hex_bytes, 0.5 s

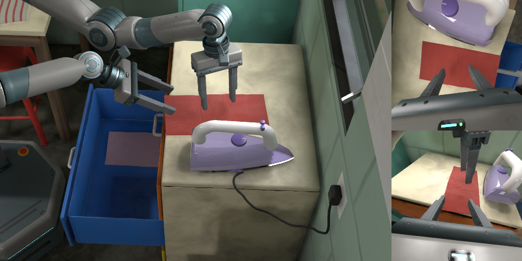R -62 1141 1041, 82 57 7, 9 0 -100, 73. L 76 1131 1028, 7 99 -15, -94 2 -35, 74. Camera 2200, 1 78 63, 100 -1 0

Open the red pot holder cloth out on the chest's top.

8008018008008008006DE8BD6D37A097882F5266C2
